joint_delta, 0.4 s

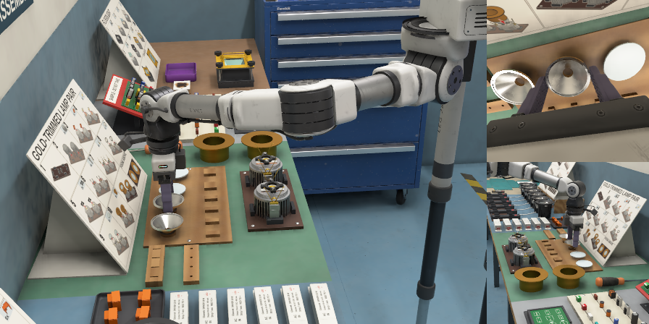R joints -38 94 101 89 85 79 134, 799 -48 42, -1 0 -100, -5 -100 0, 67. Torso joints 590. Base. Camera 766 1242 741, -10 -90 -43, -99 12 -2

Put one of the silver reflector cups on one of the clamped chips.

R477533475575480516450498 B500500500
